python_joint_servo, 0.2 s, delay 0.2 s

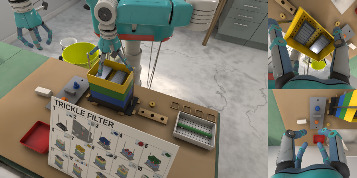R joints 74 96 -57 128 108 -91 27, 336 -363 336, 1 0 -100, 91 40 1, 44, tips 0 -29 123, 29 0 123, 0 28 123, -29 0 123. L joints 98 10 -74 85 -85 88 66, 359 -93 270, 1 -1 -100, 89 -46 1, 126, tips 0 73 123, 96 0 109, 0 -73 123, -96 0 109. Torso joints 481. Base. Camera 860 -15 702, -65 3 -76, -1 100 5
right.servo_j([1.284, 1.675, -0.991, 2.225, 1.890, -1.592, 0.467])
right.gripper.move(0.044)
right.move_thumb(0.000, -0.029, 0.123)
right.move_index(0.029, 0.000, 0.123)
right.move_middle(0.000, 0.028, 0.123)
right.move_ring(-0.029, 0.000, 0.123)
left.servo_j([1.716, 0.180, -1.284, 1.480, -1.491, 1.543, 1.154])
left.gripper.move(0.126)
left.move_thumb(0.000, 0.073, 0.123)
left.move_index(0.096, 0.000, 0.109)
left.move_middle(0.000, -0.073, 0.123)
left.move_ring(-0.096, 0.000, 0.109)
torso.move(0.481)
base.move(0.000, 0.000, 0.000)

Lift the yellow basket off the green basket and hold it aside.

right.move_thumb(0.000, -0.028, 0.123)
left.servo_j([1.657, 0.159, -1.343, 1.481, -1.548, 1.485, 1.158])
left.move_index(0.097, 0.000, 0.108)
left.move_middle(0.000, -0.072, 0.123)
left.move_ring(-0.095, 0.000, 0.109)
